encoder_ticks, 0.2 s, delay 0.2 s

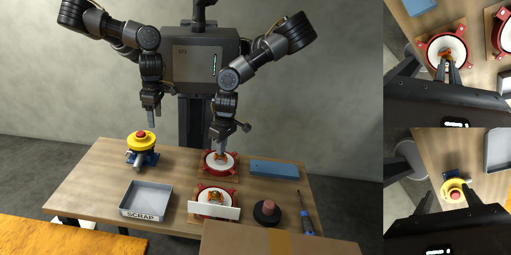R joints 125 23 -108 125 -68 24 -69, 420 -148 1052, 0 0 -100, 99 -16 0, 70. L joints 119 9 -127 114 -50 14 -120, 460 104 946, 0 0 -100, 76 -65 0, 10. Torso joints 711. Base. Camera 1214 10 1552, -83 -2 -56, -4 100 2
3470,2305,822,3469,1270,2325,1261,70,3408,2150,602,3350,1480,2213,686,10,711,0,0,2048

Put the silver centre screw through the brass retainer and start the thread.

3470,2305,822,3469,1270,2324,1262,70,3424,2138,575,3354,1514,2216,223,0,711,0,0,2048
